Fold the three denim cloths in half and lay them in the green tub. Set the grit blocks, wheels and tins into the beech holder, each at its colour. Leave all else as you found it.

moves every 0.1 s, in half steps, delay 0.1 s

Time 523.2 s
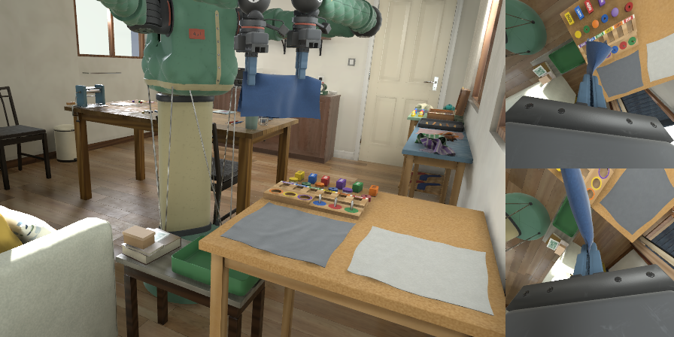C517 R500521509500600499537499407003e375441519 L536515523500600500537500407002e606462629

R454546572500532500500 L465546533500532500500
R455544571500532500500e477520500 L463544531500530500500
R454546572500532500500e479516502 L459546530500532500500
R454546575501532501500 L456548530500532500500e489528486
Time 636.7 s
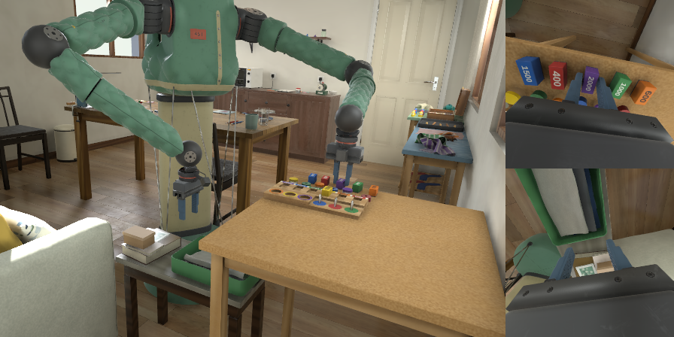C517 R454634543500600500454500411060e356500524 L580598541500600500587500451027e615510659

L499496501500500500496
L500496503500500500496
L500496503500500500496
hold
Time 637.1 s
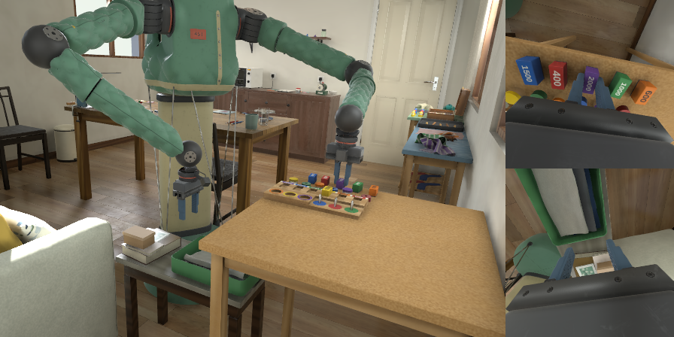C517 R454634543500600500454500411060e356500524 L580598541500600500587500451022e615510659

L500496500500500500496
L500498500500500500505
hold
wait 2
L499490501
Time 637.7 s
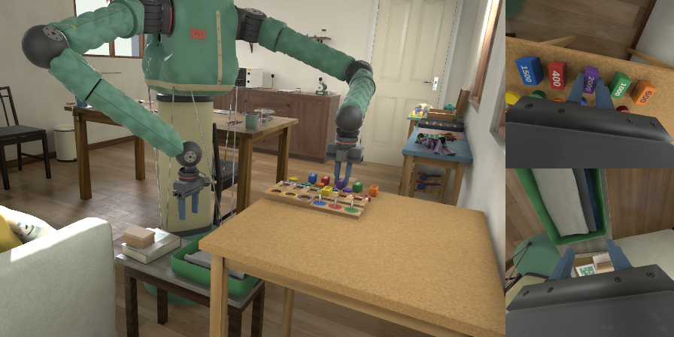C517 R454634543500600500454500411060e356500524 L580598540500600500587500451021e615510658

L499482501
L500470503
L497462503e501484490
L492450500
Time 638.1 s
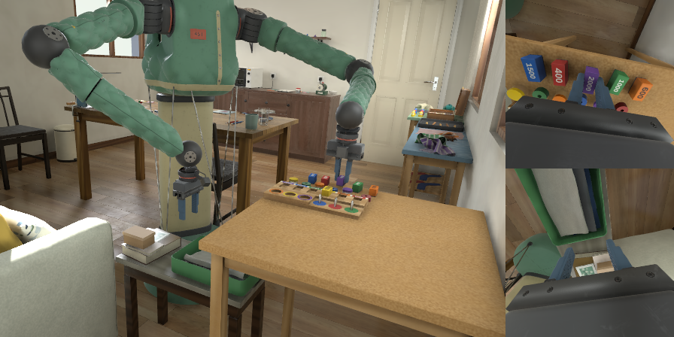C517 R454634543500600500454500411060e356500524 L580594540500600500587500451021e615509659

L482448496
L465458490
L448474485
L439488482500498500500
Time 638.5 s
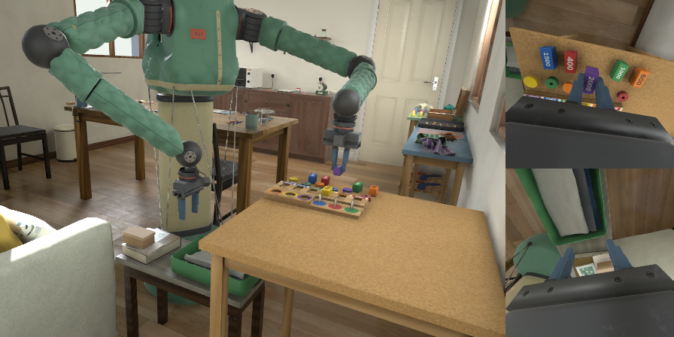C517 R454634543500600500454500411060e356500524 L575585539500600500587500451021e616505657

L433494479
L432496481500498500500e471512452
L433498482500498500500e471510452
L436498482e470512453
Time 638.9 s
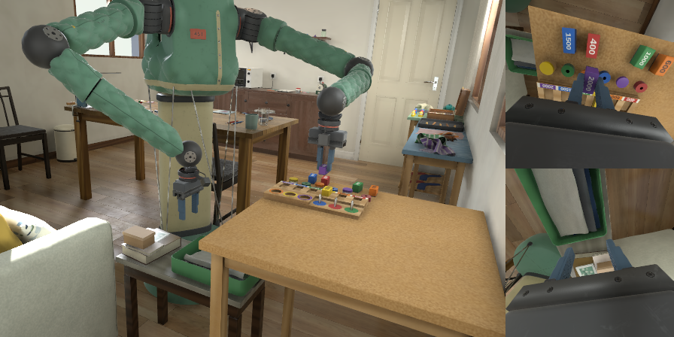C517 R454634543500600500454500411060e356500524 L562585534500600500588500452021e612507650

L435496481499498501500e469516455
L435496481e467516454
L435498481500498500500e464518454
L436498482500498500500e463514452
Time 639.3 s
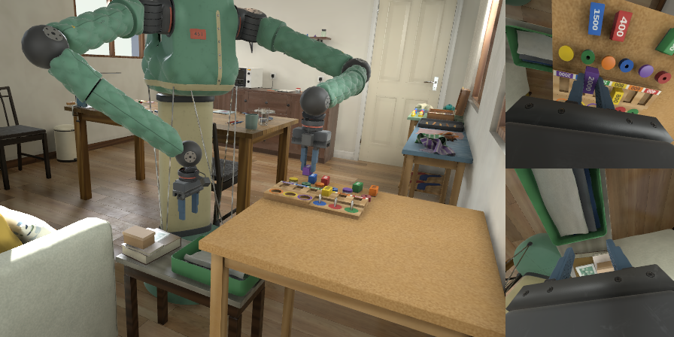C517 R453634543500600500454500411060e356500524 L548585530500600500588500453021e607509642

L436498482
L442502485
L446510486
L465520490
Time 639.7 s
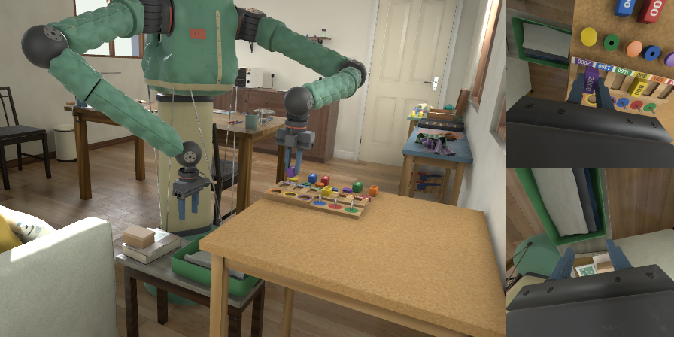C517 R453634543500600500454500411060e356500524 L536586526500600500589500454021e601511634

L482528496500498500500
L496526501
L499516501
L501506501
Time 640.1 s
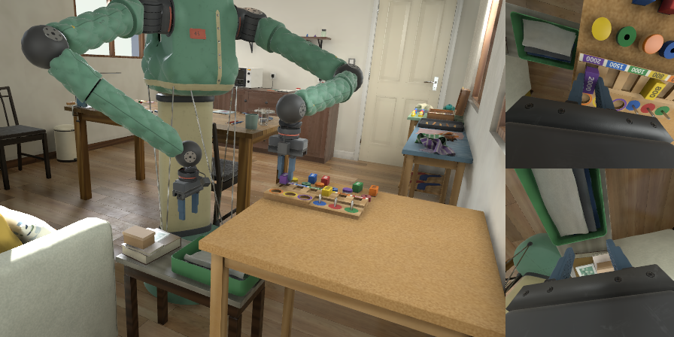C517 R453634543500600500454500411060e356500524 L532591525500600500589500455021e597515631

L500500503
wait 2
L501498504
L501500504
L501502504
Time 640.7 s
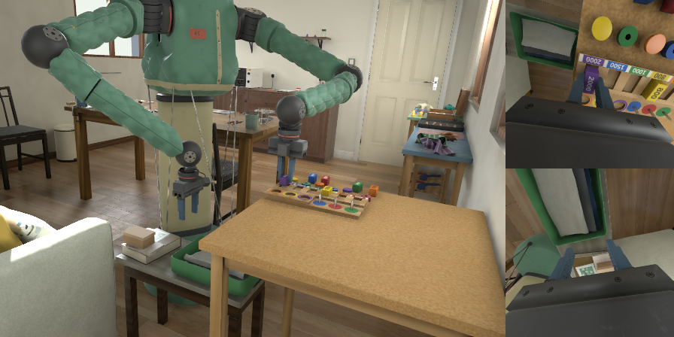C517 R453634543500600500454500411060e356500524 L532592525500600500589500455021e597515632

L500502503
L500504503
L500506503
L500506503
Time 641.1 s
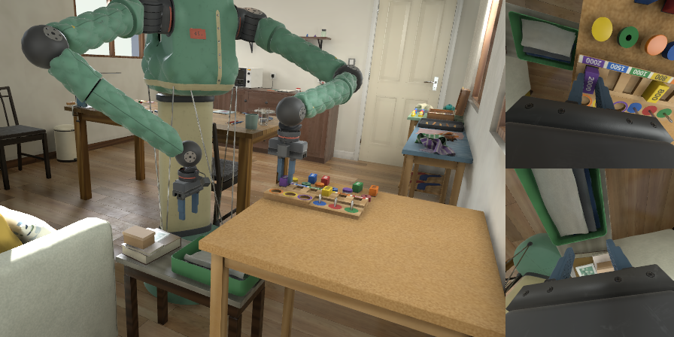C517 R453634543500600500454500411060e356500524 L532593525500600500589500455021e597516632

L501504501
L501504501
L500502503
L500500503
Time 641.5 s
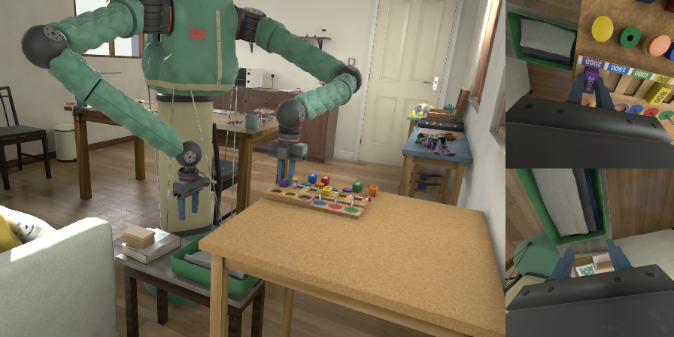C517 R453634543500600500454500411060e356500524 L532595525500600500589500455021e596517632

hold
hold
L500498503499500499510
hold
hold
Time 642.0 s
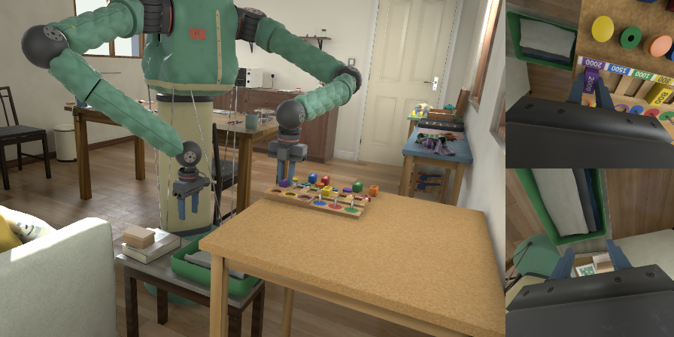C517 R453634543500600500454500411060e356500524 L532595525500600500589500455021e596517632

hold
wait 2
L501492501
L501484501
L500474503e499490490
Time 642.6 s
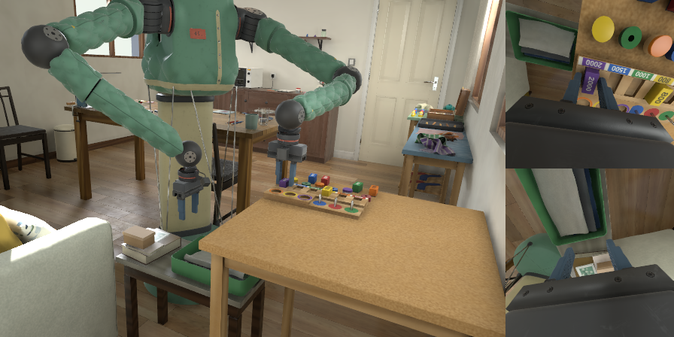C517 R453634543500600500454500411060e356500524 L532595525501600500589499455031e596517632

L501468504e501486490
L507462510e506486497
L514460517e513484507
L526470528500498500500
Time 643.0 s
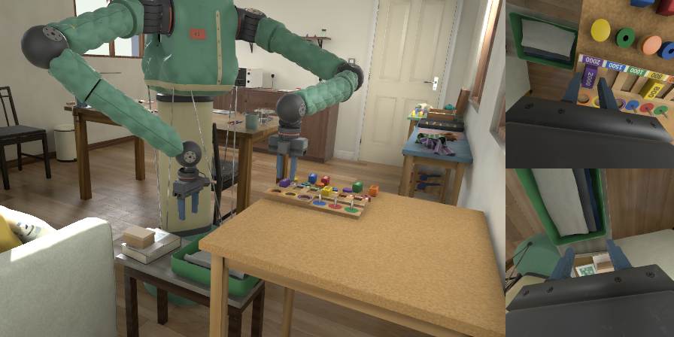C517 R453634543500600500454500411060e356500524 L532589526501600500589499455031e598513632

L534484537501496501500
L540494542501494501500
L537496542
L540498542500496500500
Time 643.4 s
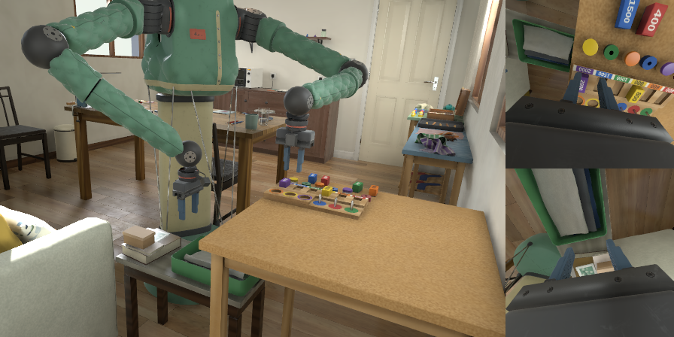C517 R453634543500600500454500411060e356500524 L539585532500600500590500457031e604511639

L540498542500496500500
L538498541500494500500
L538496541
L540496542500496500500
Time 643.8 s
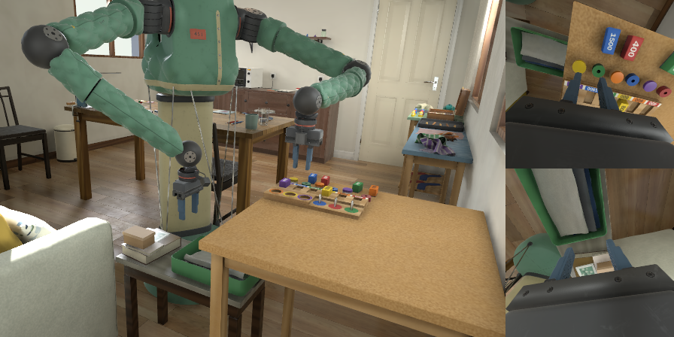C517 R453634543500600500454500411060e356500524 L547586540500600500592500460031e610511648

L540500542500496500500e520494537
L538510541500494500500e517496534
L533518535
L521532527500496500500
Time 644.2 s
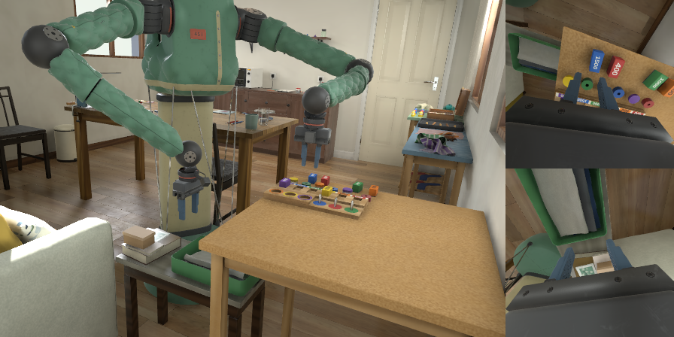C517 R453634543500600500454500411060e356500524 L555586548500600500593500463031e615509658

L513540515
L503540506
L499532501
L499522501
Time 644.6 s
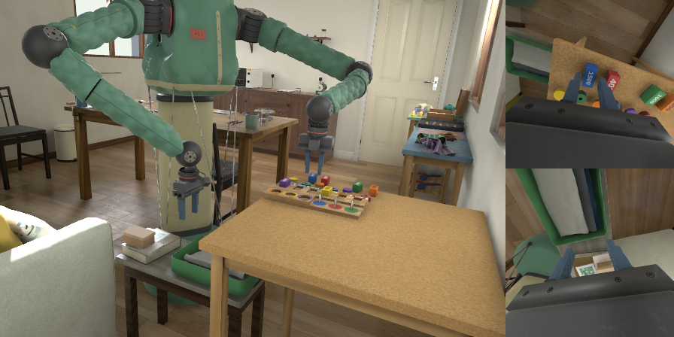C517 R454634543500600500454500411060e356500524 L558594552500600500593500464031e615512661

L500514503
hold
hold
hold
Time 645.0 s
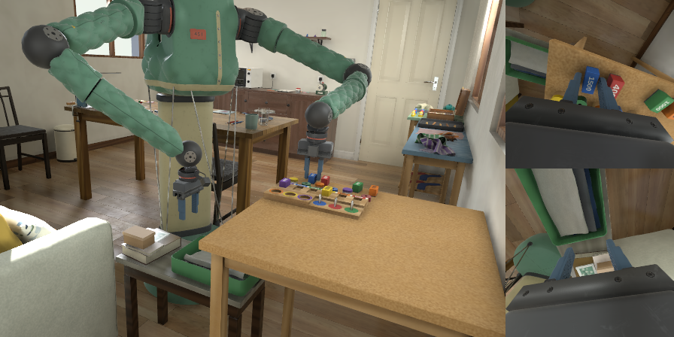C517 R454634543500600500454500411060e356500524 L558598552500600500593500464031e615514661

L501496501500500500496
hold
L499498501500500500496
L499498501500500500496
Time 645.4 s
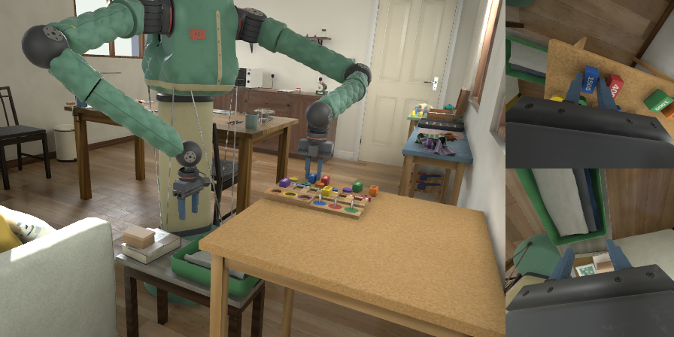C517 R454634543500600500454500411060e356500524 L558598552500600500593500464027e615514661

hold
L500496503500500500496
L500496503500500500496
hold
L499498501500500500496
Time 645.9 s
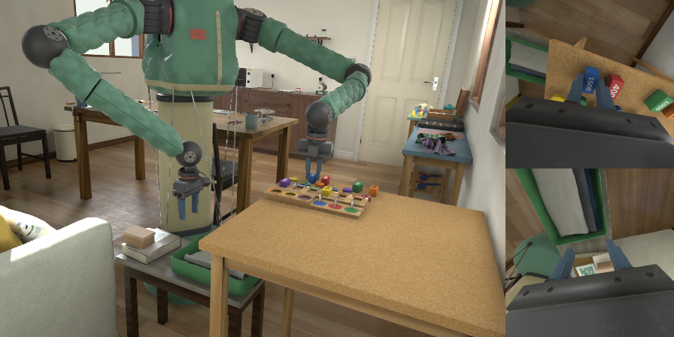C517 R454634543500600500454500411060e356500524 L558598552500600500593500464023e615514661

hold
hold
L501498501500500500496
hold
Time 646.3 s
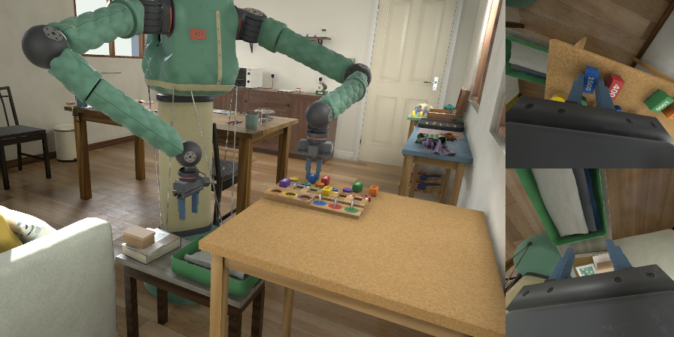C517 R454634543500600500454500411060e356500524 L558598552500600500593500464022e615514661

L500498503500500500496
L499498501499500499505
hold
hold
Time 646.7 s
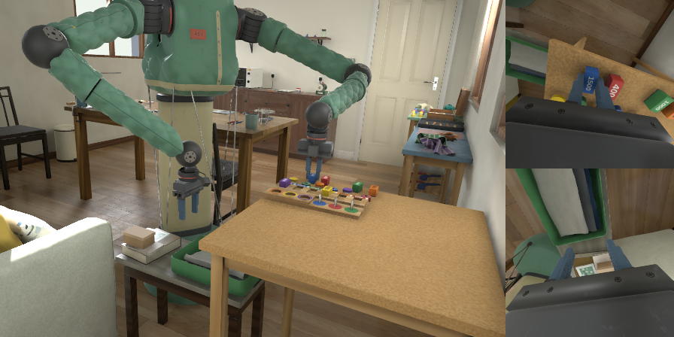C517 R454634543500600500454500411060e356500524 L558598552501600500593500464021e615514661

hold
L500492503
L500482503
L500468503
L499458499
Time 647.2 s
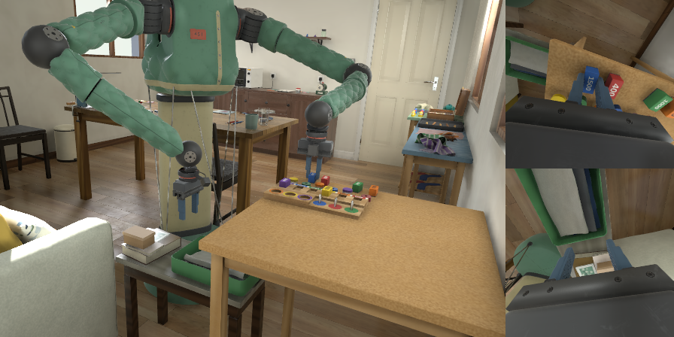C517 R454634543500600500454500411060e356500524 L558597552501600500593499464021e615513661

L496450493501502501500e500482483
L489448483e496480470
L481460468500504500500
L474476455500506500500
